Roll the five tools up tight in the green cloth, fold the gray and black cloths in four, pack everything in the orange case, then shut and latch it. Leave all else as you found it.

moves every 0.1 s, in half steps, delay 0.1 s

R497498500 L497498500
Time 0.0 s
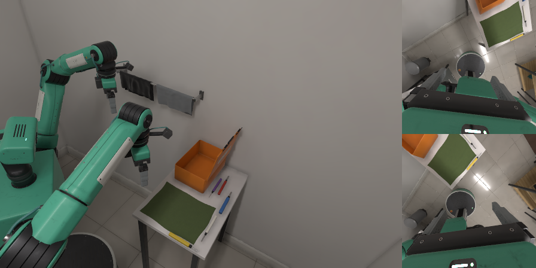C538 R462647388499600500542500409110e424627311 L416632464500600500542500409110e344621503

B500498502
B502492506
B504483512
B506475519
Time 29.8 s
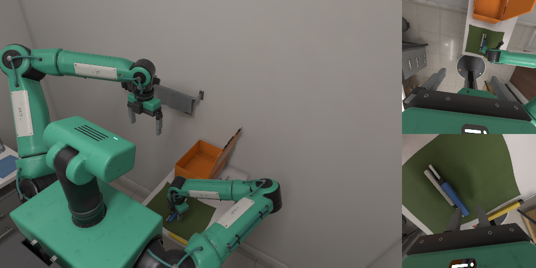C538 R494752415500600500560500420035e571658381 L459632430501600500587500452110e366580430

R506492467500536500500
R505492469500534500500
R506492470500534500500e511498486
R506494470500536500500
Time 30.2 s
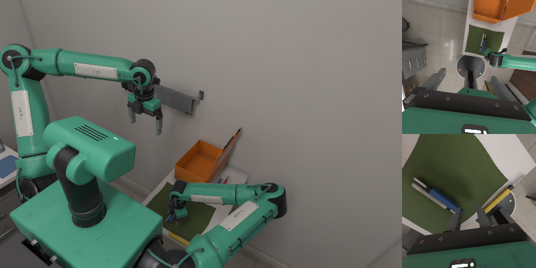C538 R496751409500600500536500407035e575659377 L459632430501600500587500452110e366580430

R505498472499536501500
R505504474499536501500
R507508476500536500500
R507508476500536500500
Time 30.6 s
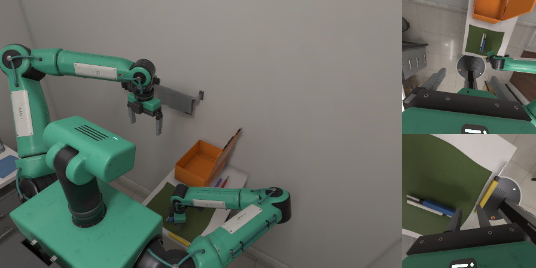C538 R497751403499600500509500400035e577660373 L459632430501600500587500452110e366580430

R505508474500534500500
R507508476500534500500e510514484
R507508476500536500500e508512486
R507508476500536500500
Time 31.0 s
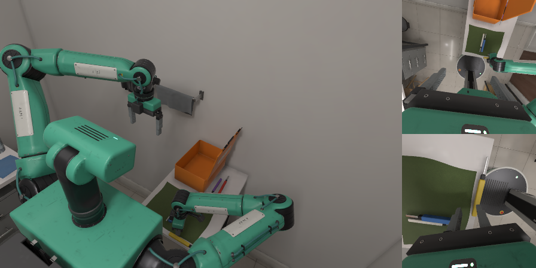C538 R499753398499600500482500402035e580663369 L459632430501600500587500452110e366580430

R507508476500536500500
R505506477500534500500
R501504484500520500500
R500500494500506500500
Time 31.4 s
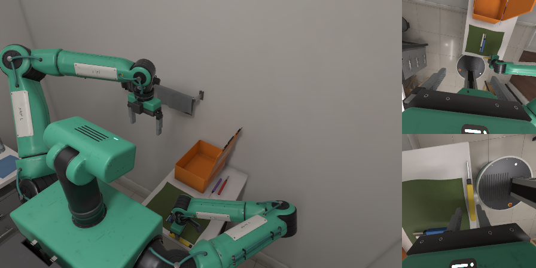C538 R500755393500600500455500410035e583667365 L459632430501600500587500452110e366581430

hold
hold
R499508499
R498516496500500500497
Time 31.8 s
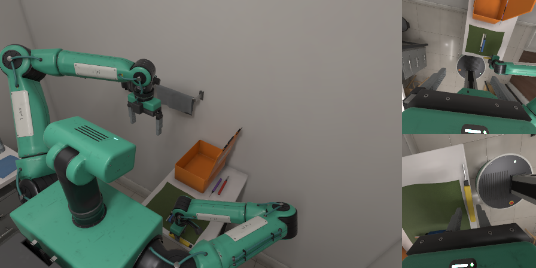C538 R500755393500600500453500412035e583668365 L459632430501600500587500452110e366581430

R498518496
R497518497
R497520497
R498518496
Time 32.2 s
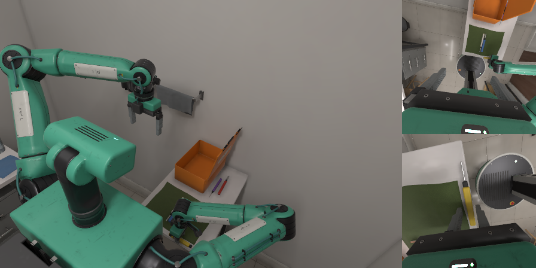C538 R500759392499600500453500412032e582671365 L459632430501600500587500452110e366581430

hold
R499502499501500499497
hold
hold
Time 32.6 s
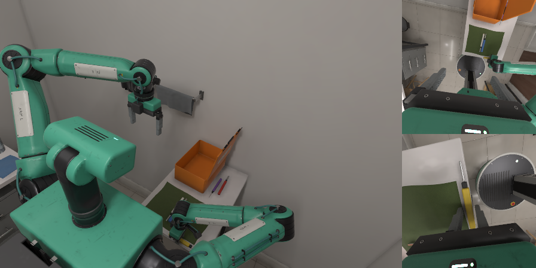C538 R500761392500600500453500412029e582672365 L459632430501600500587500452110e366581430

hold
hold
R500498497500500500494
hold
R499498499500500500494
